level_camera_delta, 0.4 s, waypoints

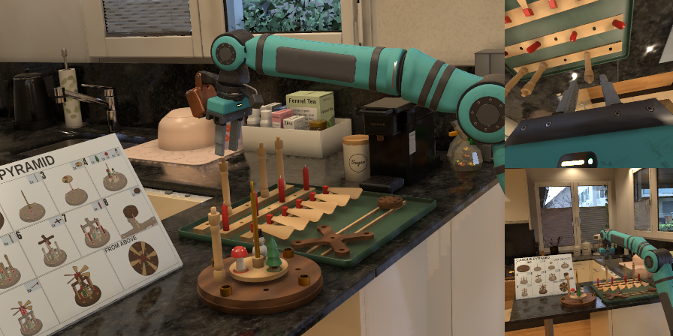R -88 379 1676, -17 98 12, -59 0 -81, 40. Camera 1469, -2 25 97, 100 8 0

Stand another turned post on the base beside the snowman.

R489538507501500501500
